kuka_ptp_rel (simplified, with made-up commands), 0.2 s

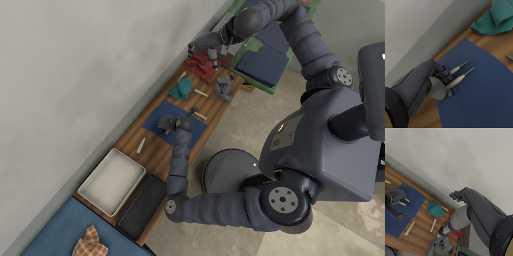R joints 102 38 -76 117 72 -97 75, 498 -105 364, 0 0 -100, 100 0 0, 96, tips 15 -12 123, 21 106 124, 4 106 125, -13 107 122, -28 104 102. L joints 50 30 -74 100 23 -72 65, 549 78 20, 0 1 -100, -100 10 0, 20, tips 16 -29 124, 21 -64 125, 4 -64 125, -13 -65 121, -28 -67 109. Torso joints 713. Base. Camera 311 347 876, 14 -35 -92, -85 -52 7

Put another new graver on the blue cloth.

L: PTP_REL {A1 1.05, A2 0.50, A3 0.93, A4 1.75, A5 1.42, A6 -1.90, A7 -0.56}
L: GRIP(23.1)
L: SET_thumb({thumb_x -0.9, thumb_y 1.8, thumb_z 1.0})
L: SET_index({index_x 0.0, index_y -2.2, index_z 0.0})
L: SET_middle({middle_x 0.0, middle_y -2.6, middle_z 1.0})
L: SET_ring({ring_x 0.0, ring_y -1.9, ring_z 0.0})
L: SET_little({little_x -0.1, little_y -2.4, little_z 0.0})
